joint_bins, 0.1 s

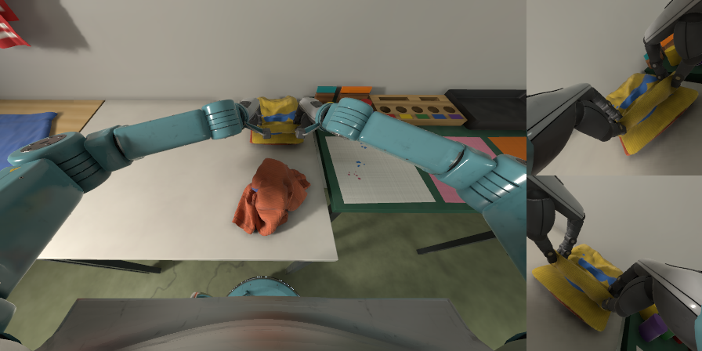R joints 73 39 -70 107 23 -61 68, 623 -111 853, 29 18 -94, 94 12 31, 3, tips 17 34 125, 22 51 126, 7 51 127. L joints 80 25 -80 100 20 -65 77, 625 19 853, 29 -19 -94, -94 13 -32, 2, tips 15 -33 125, 22 -49 125, 4 -50 127. Torso joints 203. Base. Head 0 57. Camera 183 0 1242, 54 0 -84, 0 -100 0

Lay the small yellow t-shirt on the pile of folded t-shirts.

128 128 129 129 125 128 129 0 128 128 128 128 128 128 128 128 128 129 128 129 129 129 127 127 0 128 128 128 128 128 128 128 128 128 128 128 128 128 128 128
